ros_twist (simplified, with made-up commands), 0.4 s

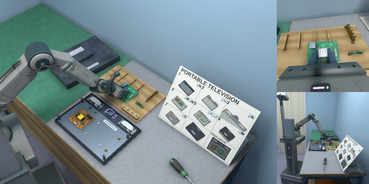R 32 -681 36, 12 -71 -69, -98 -20 3, 31. Base. Camera -960 -157 1286, 56 -35 -75, -53 -85 -1

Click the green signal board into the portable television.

twist: {linear: {x: 0.000, y: 0.001, z: 0.039}, angular: {x: 0.00, y: 0.00, z: 0.00}}
gripper: {position: 0.000}
cmd_vel: {linear: {x: 0.000, y: 0.000}, angular: {z: 0.000}}
